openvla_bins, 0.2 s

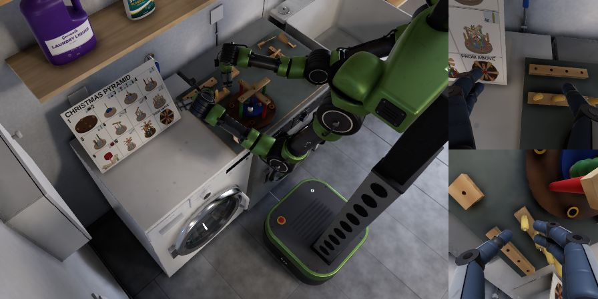R 2 -312 1632, -1 51 86, 23 84 -50, 31, tips 0 -25 145, 12 23 147, -12 23 147. L -138 -219 1529, -49 -9 87, 73 -58 36, 120, tips 0 69 146, 12 -68 147, -12 -68 146. Base. Camera 2198, 1 -51 -86

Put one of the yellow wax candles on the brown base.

128 134 138 128 128 128 44 128 131 128 128 125 128 128 125 128 128 128 128 128 128 128 243 128 128 128 128 128 128 128 128 128 128 128 128
